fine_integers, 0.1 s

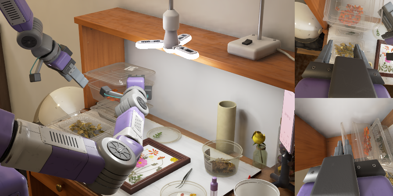R 689 72 164, 73 68 -2, -1 -1 -100, 8. L 538 193 178, 62 -1 -79, 0 -100 1, 62. Camera -248 -988 735, 62 67 -41, 73 -68 -2
68904,7152,16382,-14925,6509,-6386,781,53841,19269,17835,29644,7,10218,6248

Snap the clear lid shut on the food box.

68970,7224,15681,-14920,6508,-6385,0,54759,19150,18017,29540,-9,10590,2248
